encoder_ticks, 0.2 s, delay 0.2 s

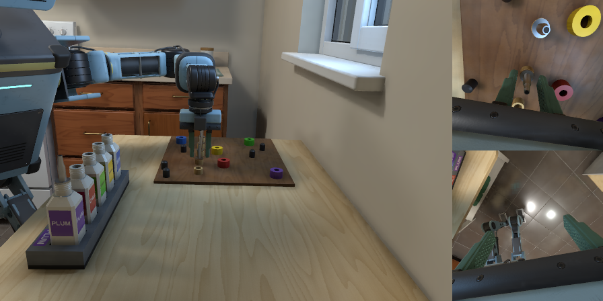R joints 153 62 -78 124 -56 112 -110, 358 -279 1041, 0 0 -100, 0 -100 0, 110. L joints 136 77 -103 116 92 -88 -11, 443 403 823, 0 0 -100, 76 65 0, 32. Torso joints 294. Base. Camera 1062 -317 1153, -56 76 -32, 80 60 4
3784,2757,1160,3460,1408,3318,795,110,3590,2924,882,3365,3092,1048,1919,32,294,0,0,2048

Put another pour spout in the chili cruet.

3784,2757,1160,3460,1408,3318,795,110,3590,2925,882,3366,3092,1048,1919,0,294,0,0,2048
